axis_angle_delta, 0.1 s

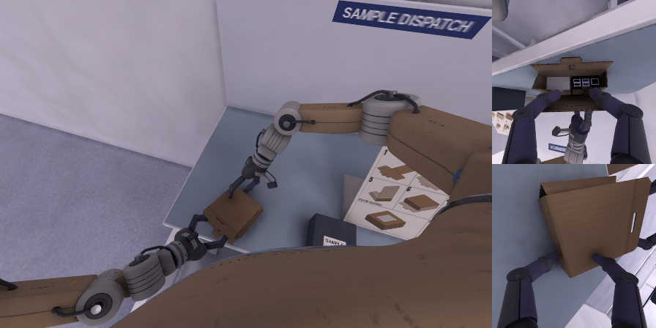R 346 -86 42, -15 51 -85, -24 81 53, 54, tips 0 -33 146, 0 37 147. L 262 9 48, 41 -69 -59, 86 52 0, 45, tips 0 33 145, 0 -29 145. Base. Head -18 57. Camera 82 -23 643, 52 -17 -84, -31 -95 0

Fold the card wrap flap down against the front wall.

right position: -0.1 0.3 -0.4; rotation: -0.94 -0.33 0.00 5.7; gripper: 5.2; thumb: 0.0 0.0 0.0; index: 0.0 -0.2 0.0
left position: -1.2 2.6 0.2; rotation: -0.06 0.87 0.48 6.2; gripper: 5.0; thumb: 0.0 0.1 0.1; index: 0.0 -0.3 0.1
base: 0.0 0.0 0.0
head: 0.1 0.0
